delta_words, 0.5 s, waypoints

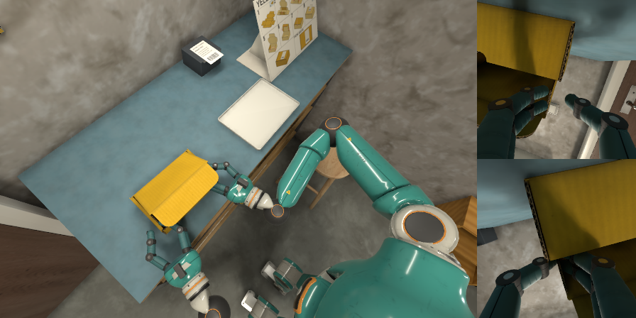R -27 616 252, -84 6 55, -55 -17 -82, 0, tips 0 -6 143, 12 6 144, -12 10 146. L -141 606 72, -64 5 76, -75 18 -64, 22, tips 0 20 145, 12 -19 146, -12 -20 147. Base. Camera 1552, 10 90 42, 99 -11 0

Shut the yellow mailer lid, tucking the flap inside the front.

R right 0 tipaway 0t500514493i500489494m500477487 L left 26 up 12 near 38 tipnear 3 cw 18 open 22t500510500i500489500m500490500 B500500500
